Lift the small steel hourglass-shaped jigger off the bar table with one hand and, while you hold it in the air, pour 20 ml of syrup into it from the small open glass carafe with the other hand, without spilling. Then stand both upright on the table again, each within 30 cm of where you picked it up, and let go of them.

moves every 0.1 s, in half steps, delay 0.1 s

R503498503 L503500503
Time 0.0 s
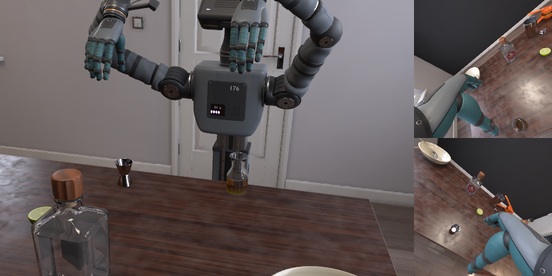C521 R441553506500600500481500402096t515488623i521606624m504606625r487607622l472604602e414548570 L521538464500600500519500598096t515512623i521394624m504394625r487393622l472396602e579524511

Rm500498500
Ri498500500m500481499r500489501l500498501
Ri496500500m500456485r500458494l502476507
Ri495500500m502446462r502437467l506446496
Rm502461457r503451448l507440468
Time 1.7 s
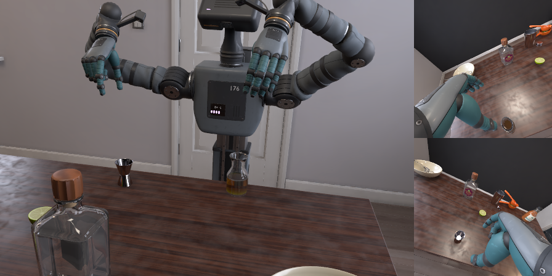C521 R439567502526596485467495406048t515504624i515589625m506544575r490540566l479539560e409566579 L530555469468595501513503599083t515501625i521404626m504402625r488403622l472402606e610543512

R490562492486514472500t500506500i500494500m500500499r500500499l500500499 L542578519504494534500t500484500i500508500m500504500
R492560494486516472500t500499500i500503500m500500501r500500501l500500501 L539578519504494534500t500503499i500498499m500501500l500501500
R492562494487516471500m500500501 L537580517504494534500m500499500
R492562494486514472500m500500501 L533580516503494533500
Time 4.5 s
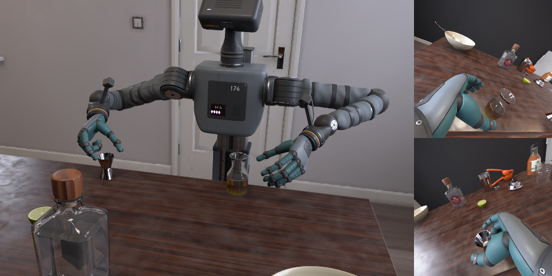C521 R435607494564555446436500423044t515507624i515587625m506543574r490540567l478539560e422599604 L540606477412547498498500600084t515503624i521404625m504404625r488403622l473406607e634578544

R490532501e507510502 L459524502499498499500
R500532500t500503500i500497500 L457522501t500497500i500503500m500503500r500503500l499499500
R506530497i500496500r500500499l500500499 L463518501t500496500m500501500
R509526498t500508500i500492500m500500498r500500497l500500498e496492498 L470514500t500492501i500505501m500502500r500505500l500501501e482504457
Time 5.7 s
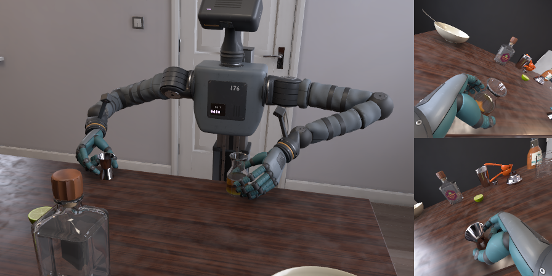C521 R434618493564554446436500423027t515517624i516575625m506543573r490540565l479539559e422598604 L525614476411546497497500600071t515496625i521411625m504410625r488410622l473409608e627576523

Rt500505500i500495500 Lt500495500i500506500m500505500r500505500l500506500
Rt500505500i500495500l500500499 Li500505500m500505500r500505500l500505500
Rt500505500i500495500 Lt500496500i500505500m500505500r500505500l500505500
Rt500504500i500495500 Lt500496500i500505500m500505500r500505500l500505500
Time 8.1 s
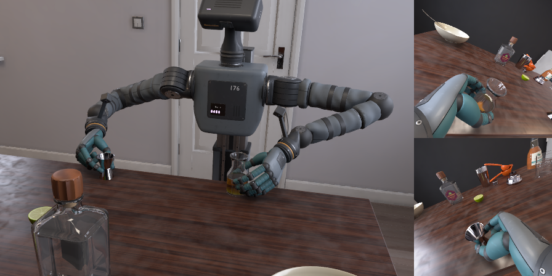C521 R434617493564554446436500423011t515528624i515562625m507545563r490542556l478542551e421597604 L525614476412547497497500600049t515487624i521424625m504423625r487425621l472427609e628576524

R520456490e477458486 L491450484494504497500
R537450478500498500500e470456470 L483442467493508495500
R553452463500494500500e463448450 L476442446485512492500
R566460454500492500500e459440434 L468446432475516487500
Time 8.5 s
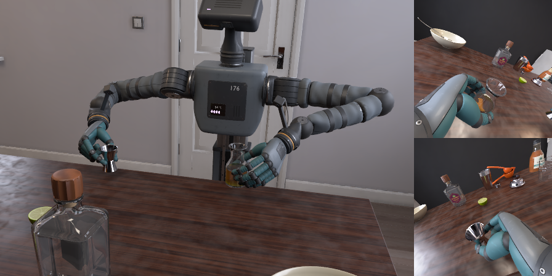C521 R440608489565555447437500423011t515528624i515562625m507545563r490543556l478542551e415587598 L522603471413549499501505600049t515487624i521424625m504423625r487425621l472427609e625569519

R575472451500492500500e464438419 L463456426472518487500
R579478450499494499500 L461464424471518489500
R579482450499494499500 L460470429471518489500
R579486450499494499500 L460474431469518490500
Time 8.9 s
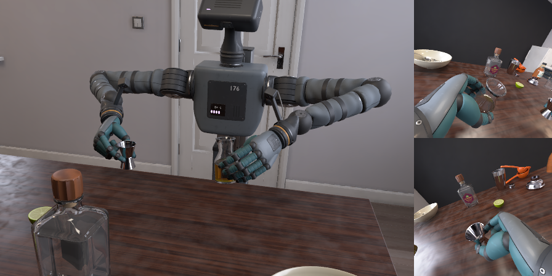C521 R454603479568555451441500419011t515528624i515562626m507545563r490543556l478542551e410577584 L515595456417556500515522596049t515487624i521424625m504423625r487425621l472427609e617562510

R576492450500496500500e500458395 L459482437469518490500
R578494449500496500500 L460488444468516491500
R580496449500494497500 L461490451466512493500
R578496452499494499500 L464494460466508493500
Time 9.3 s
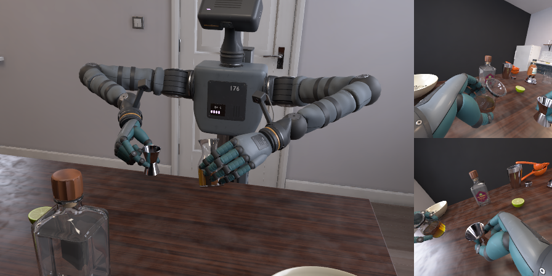C521 R474601465570555454445500416011t515528624i515562626m507545563r490543556l478542551e411567555 L504591440422563496532544584049t515487624i521424625m504423625r487425621l472427609e603561498

R569498457500496500500 L469496474465506494500
R557498465500496500500e532488428 L475498487465504494500
R544498474e527488449 L482500500468500494500
R531498483499496499500 L487500509473498494500
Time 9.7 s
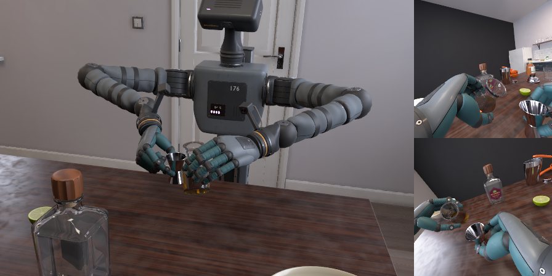C521 R488601456572554457449500414011t515528624i515562626m507545563r490543556l478542551e417564540 L498591434426565483538562569049t515487624i521424625m504423625r487425621l472427609e599570494

R515498492 L492500515480500496500
R503498500500500500500 L496498514486500499500
L498500510492500500500
L501500504497500500500
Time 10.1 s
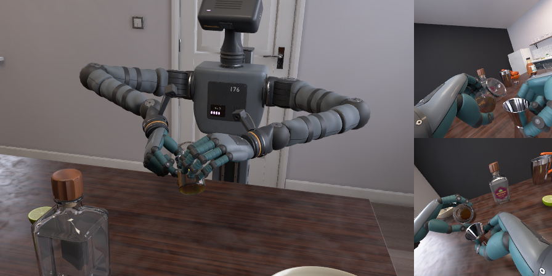C521 R491601454573554458450501414011t515528624i515562626m507545563r490543556l478542551e418564538 L496591435427563474539570560049t515487624i521424625m504423625r487425621l472427609e599574494

hold
Lt502484498i499508499r501502500
Lt501483498i500509499m500505499r500502500l500501500
hold
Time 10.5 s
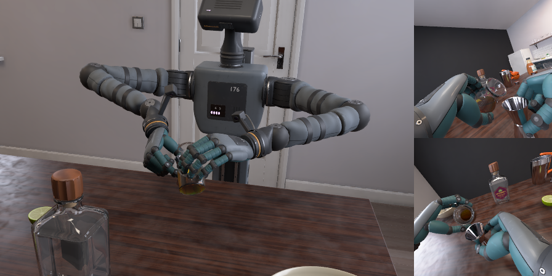C521 R491601454573554458450501414011t515528624i515562626m507545563r490543556l478542551e418564538 L496591436427563473539570559049t516487624i521424625m504423625r488425622l472427609e599575494

L500496503
R501498501
hold
L501498504
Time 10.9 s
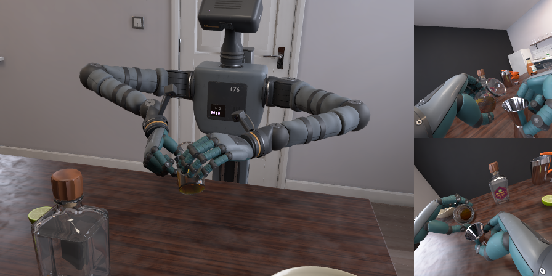C521 R491601454573554458450501414011t515528624i515562626m507545563r490543556l478542551e418564538 L496591436427563473539570559048t516487624i521424625m504423625r487425622l472428609e599574494

hold
hold
hold
hold
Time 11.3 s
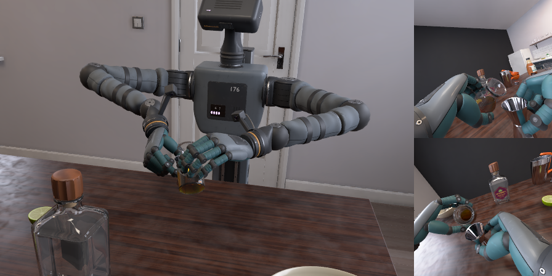C521 R491601454573554458450501414011t515528624i515562626m507545563r490543556l478542551e418564538 L496591436427563473539570559048t516487624i521424625m504423625r487425622l472428609e599574494

hold
hold
hold
hold
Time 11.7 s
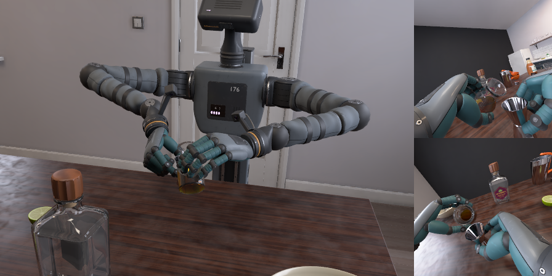C521 R491601454573554458450501414011t515528624i515562626m507545563r490543556l478542551e418564538 L496591436427563473539570559048t516487624i521424625m504423625r487425622l472428609e599574494

L499494501492500497500
L497492500482498495500
L496492504473498494500
L498492510468500494500
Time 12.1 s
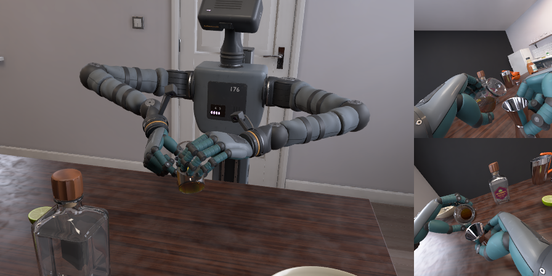C521 R491601454573554458450501414011t515528624i515562626m507545563r490543556l478542551e418564538 L495590435429562467541574553048t516487624i521424625m504423625r487425622l472428609e599577494

L501490507471500494500
L501490504478500496500
L501490504485500498500
L501492504490500498500
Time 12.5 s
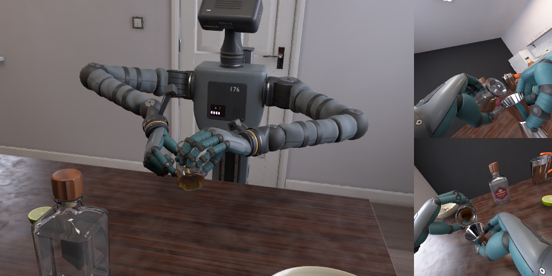C521 R491601454573554458450501414011t515528624i515562626m507545563r490543556l478542551e418564538 L495588436431558456543581539048t516487624i521424625m504423625r487425622l472428609e599581495

L501492504492500500500
L500494503493500498500
L500496503496500498500
L500496503497500500500
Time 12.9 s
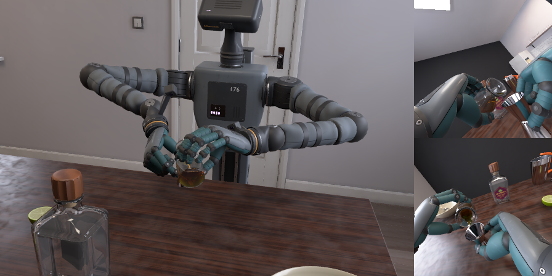C521 R491601454573554458450501414011t515528624i515562626m507545563r490543556l478542551e418564538 L495587436432556452545583533048t516488624i521424625m504423625r487425622l472428609e599582495

L501498504497500500500
hold
hold
hold
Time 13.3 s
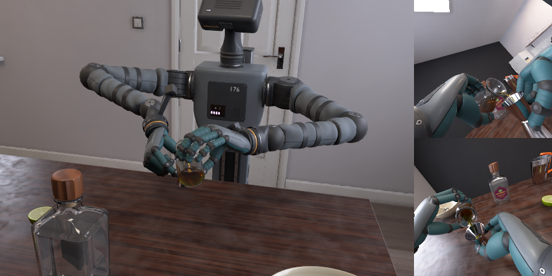C521 R491601454573554458450501414011t515528624i515562626m507545563r490543556l478542551e418564538 L495587436432555451545584532048t516488624i521424625m504423625r487425622l472428609e599583495

hold
hold
hold
hold
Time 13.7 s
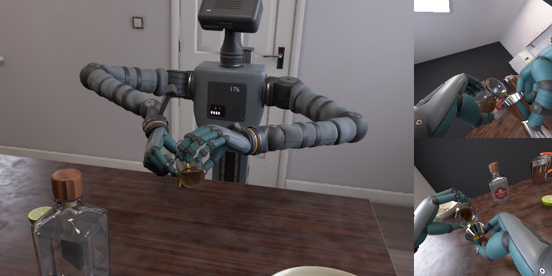C521 R491601454573554458450501414011t515528624i515562626m507545563r490543556l478542551e418564538 L495587436432555451545584532048t516488624i521424625m504423625r487425622l472428609e599583495

hold
hold
hold
hold
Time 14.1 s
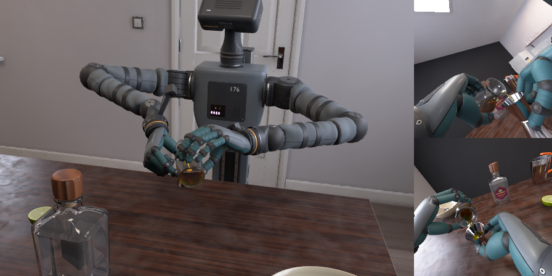C521 R491601454573554458450501414011t515528624i515562626m507545563r490543556l478542551e418564538 L495587436432555451545584532048t516488624i521424625m504423625r487425622l472428609e599583495

hold
hold
hold
hold
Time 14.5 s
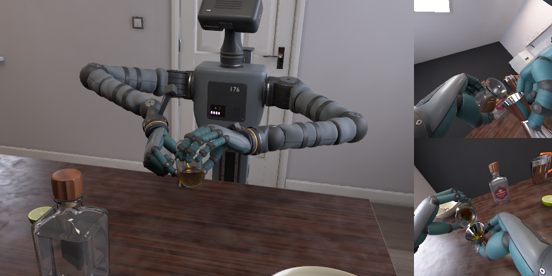C521 R491601454573554458450501414011t515528624i515562626m507545563r490543556l478542551e418564538 L495587436432555451545584532048t516488624i521424625m504423625r487425622l472428609e599583495

hold
hold
hold
L501496501497500500500
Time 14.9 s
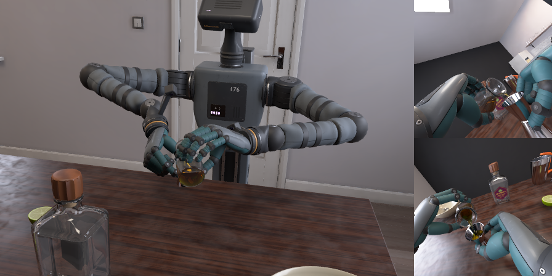C521 R491601454573554458450501414011t515528624i515562626m507545563r490543556l478542551e418564538 L495587436432555451545584532048t516488624i521424625m504423625r487425622l472428609e599583495

L501496501494500500500
L501496504494500500500
L501494504494500500500
L501494501494500500500
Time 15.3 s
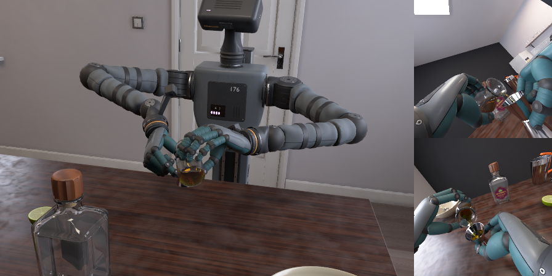C521 R491601454573554458450501414011t515528624i515562626m507545563r490543556l478542551e418564538 L495586436432554450545584529048t516488624i521424625m504423625r487425622l472428609e599584495

L500498503
hold
hold
hold
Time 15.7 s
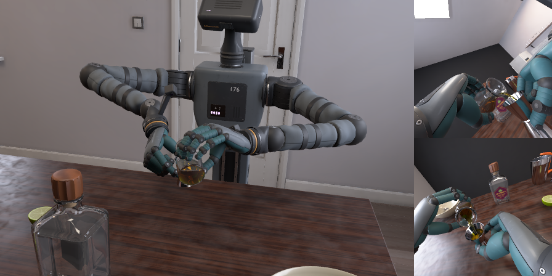C521 R491601454573554458450501414011t515528624i515562626m507545563r490543556l478542551e418564538 L495586436433553448545585527048t516488624i521424625m504423625r487425622l472428609e599585495

hold
hold
hold
hold
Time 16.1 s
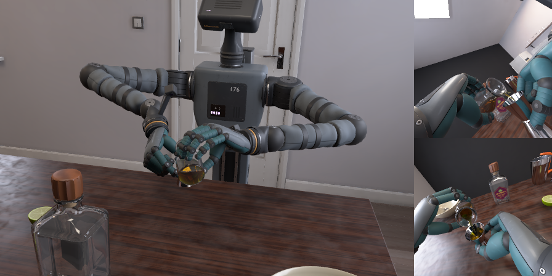C521 R491601454573554458450501414011t515528624i515562626m507545563r490543556l478542551e418564538 L495586436432553448545585527048t516487624i521424625m504423625r487425622l472428609e599585495

hold
hold
hold
hold
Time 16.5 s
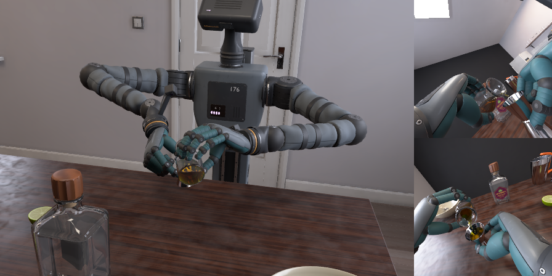C521 R491601454573554458450501414011t515528624i515562626m507545563r490543556l478542551e418564538 L495586436432553448545585527048t516487624i521424625m504423625r487425622l472428609e599585495

hold
hold
hold
hold
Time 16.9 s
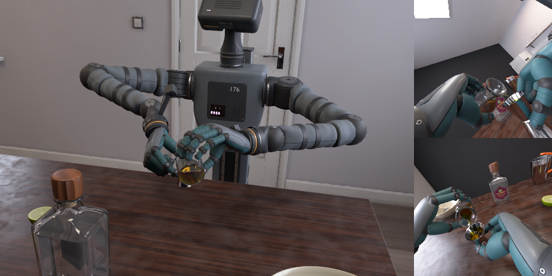C521 R491601454573554458450501414011t515528624i515562626m507545563r490543556l478542551e418564538 L495586436432553448545585527048t516487624i521424625m504423625r487425622l472428609e599585495

hold
hold
hold
hold
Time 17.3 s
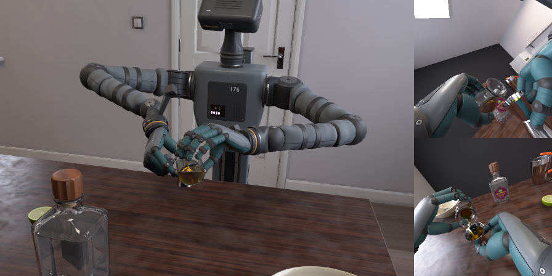C521 R491601454573554458450501414011t515528624i515562626m507545563r490543556l478542551e418564538 L495586436432553448545585527048t516487624i521424625m504423625r487425622l472428609e599585495

hold
hold
hold
hold
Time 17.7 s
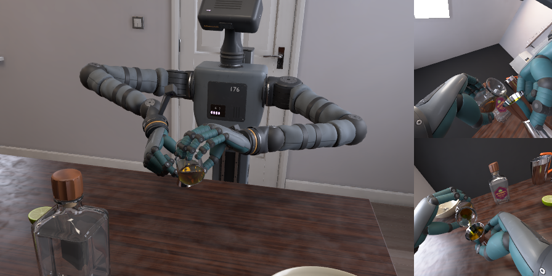C521 R491601454573554458450501414011t515528624i515562626m507545563r490543556l478542551e418564538 L495586436432553448545585527048t516487624i521424625m504423625r487425622l472428609e599585495

hold
hold
L503502503508500500500
L503506500518500502500
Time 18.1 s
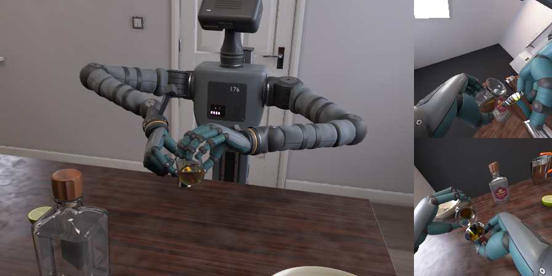C521 R491601454573554458450501414011t515528624i515562626m507545563r490543556l478542551e418564538 L495586436432553448545585527048t516487624i521424625m504423625r487425622l472428609e599585495

L503510500524500505500
L503514500529500506500
L503510497534500507500
R498500504 L503504494534500507500
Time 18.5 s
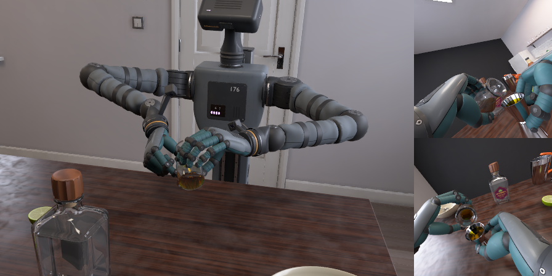C521 R491601454573554458450501414011t515528624i515562626m507545563r490543556l478542551e418564538 L495589436431559459543580542048t516487624i521424625m504423625r487425622l472428609e599581495

R492500510 L506502489532500506500
R484498515 L512498486529498506500
R472498523499502501500 L520496495529498506500
R460498531 L525496507532496506500
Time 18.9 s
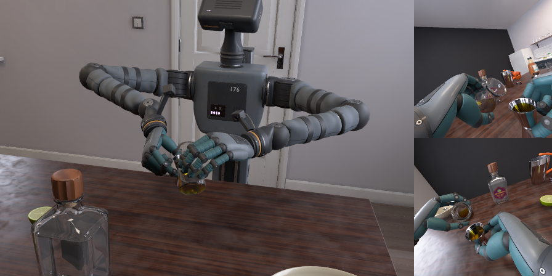C521 R488601455573554458449500414011t515528624i515562626m507545563r490543556l478542551e416565542 L497590433427564475538568563048t516487624i521424625m504423625r487425622l472428609e599571495

R448498538500504500500 L532496520534494507500
R440498547500504500500 L535498533532492509500
R435500548500504500500 L538502542531490507500
R435500548 L539504549531490507500
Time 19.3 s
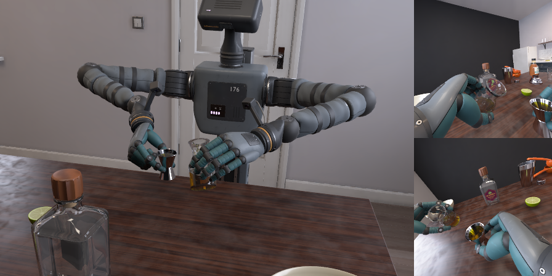C521 R476601464571554455447500415011t515528624i515562626m507545563r490543556l478542551e410568559 L504590439424564488531552580048t516487624i521424625m504423625r487425622l472428609e606563500

R437502546500504500500 L540506553531488507500e534478531
R435502545 L540510559529486509500e538486536
R437502546501504501500 L538512563529486511500
R438504548499506501500 L536516564529486511500
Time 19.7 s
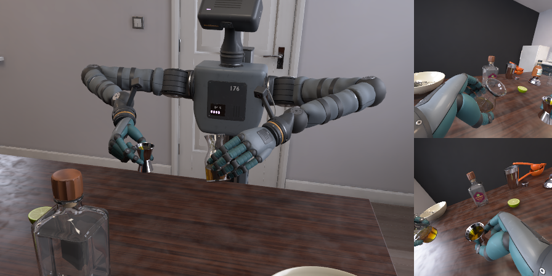C521 R461601474570554453444500417011t515528624i515562626m507545563r490543556l478542551e409574578 L512591451421561494519533592048t516487624i521424625m504423625r487425622l472428609e615561508

R438506548499506501500 L536520564529486511500
R438510545501506501500e519538566 L534524564528486513500
R437514544501506501500 L531530564528486513500
R440520544499506501500 L527536562525486513500
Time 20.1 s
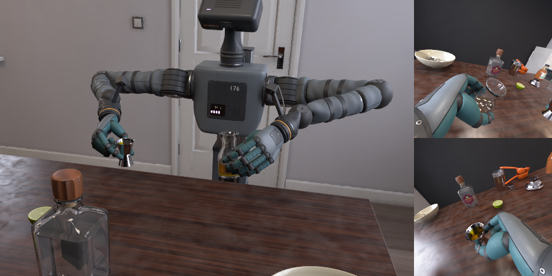C521 R447603484567554450440500420011t515528624i515562626m507545563r490543556l478542551e413583595 L520596465415553497505513599048t516487624i521424625m504423625r487425622l472428609e624567518

R448528538499508501500 L523544552519490509500
R459534532499508501500 L521548541511494506500
R473540521t502513497i503485495 L514548528
R485540513e507506510 L508544515
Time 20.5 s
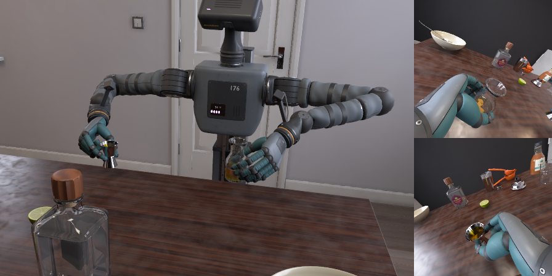C521 R437608491564554446436499423011t515528624i515562626m507545563r490543556l478542551e417585603 L524604474412548497498501600048t516487624i521424625m504423625r487425622l472428609e627573524

R493532507501500501500 L504534507
R497524503 L503526503501500499500
R500516503 L501518501
R500510503 L501510501
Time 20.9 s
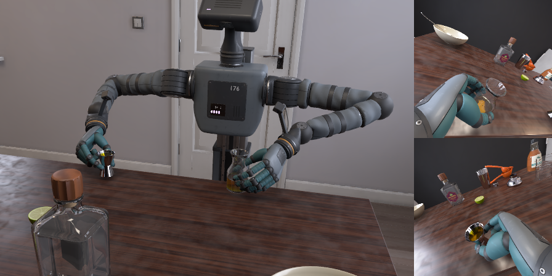C521 R434617492564555446436499423011t515527624i516562625m507545563r490543556l478542551e418586604 L525613476412548498497500600048t516487624i521424625m504423625r487425622l472428609e628576524

L503504503
R503500503
hold
R501500501
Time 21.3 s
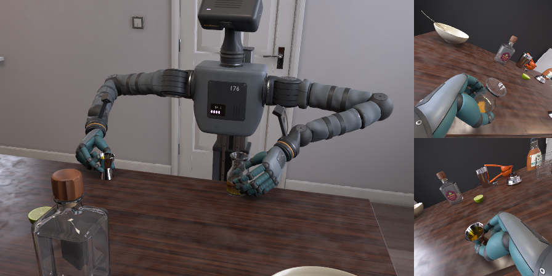C521 R434618493564555446436499423011t516527624i516562625m507545563r490543556l478542551e418586604 L525614476412548498497500600048t516487624i521424625m504423625r487425622l472428609e628576524

hold
hold
hold
hold
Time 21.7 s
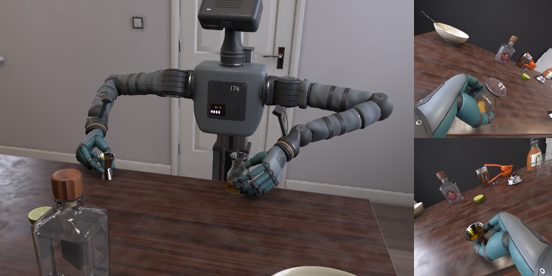C521 R434618493564555446436499423011t516527624i516562625m507545563r490543556l478542551e418586604 L525614476413548498497500600048t516487624i521424625m504423625r487425622l472428609e628576524

hold
hold
hold
hold
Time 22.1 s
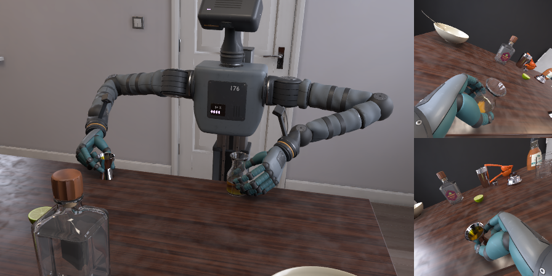C521 R434618493564555446436499423011t516527624i516562625m507545563r490543556l478542551e418586604 L525614476413548498497500600048t516487624i521424625m504423625r487425622l472428609e628576524

Rt501510498i501490497 L501500501t501488499i500506499m500504499
Rt500503499i500497499 Lt500496500i500502500m500501500r500501500
Rt500499500i500501500 Lt500501500i500499500m500499500r500499500l500499500
Rt500499500i500501500 Lt500501500i500498500m500498500r500498500l500498500
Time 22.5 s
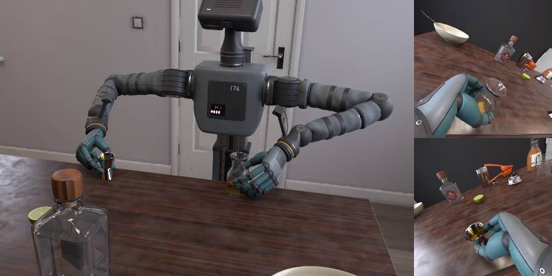C521 R434618493564555446436499423012t516527625i516562625m507545563r490543556l478542551e418586604 L525614476413548498497500600049t516488624i521424625m504423625r487425622l472428609e628576524

Rt500498500i500502500 Lt500501500i500498500m500498500r500497500l500497500
Rt500498500i500502500 Lt500502500i500498500m500497500r500497500l500497500
Rt500494500i500507500m500499502r500499502l500499501 L501500501t500505500i500493500m500493500r500492500l500492500
Rt500490500i500512500m500499506r500498504l501498503 Lt500509500i500488500m500489500r500487500l501485500
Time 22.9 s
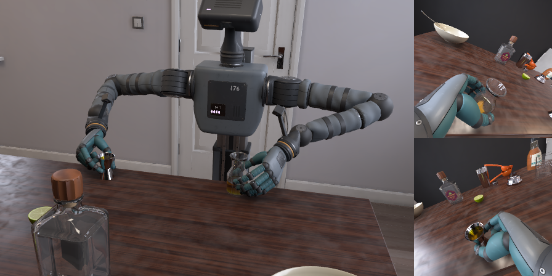C521 R434618493564555446436499423016t516524625i516565626m507545563r490543556l478542551e418586604 L525614476413548498497500600055t515491624i521421625m504420625r487422622l472424609e628576524

Rt499493500i499511500m500498507r500497505l501498506 Lt500506500l501487499
Rm500499507r500499506l500500504 Lt500502500
Rm500500505l500500502 Ll500497499
Rr500501503l500500502
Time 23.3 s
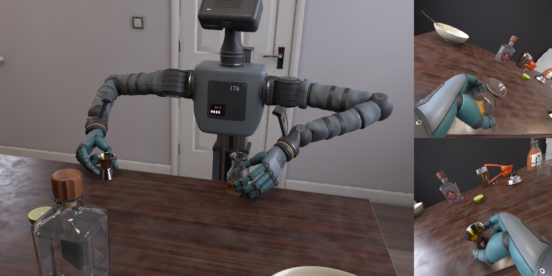C521 R434618492564555446436499423029t515516625i515577626m507543570r490540561l478540556e418586604 L525614476413548497497500600072t515497625i521410625m504410625r487410622l474412609e627576524

R500498503t500498500i500502500m500501502r500500502 L503498503t500503500i500496500m500496500r500496500l499493498
R495494507t500493500i500507500r500500502 L510494502t500509500i500491500m500491500r500491500l499492497
R489488512t500487500i500512500l500500501 L518490502t500511500i500490500m500489500r500490500l500492497
R484480518t500488500i500512500r500499501 L527482503r500493500l500493497
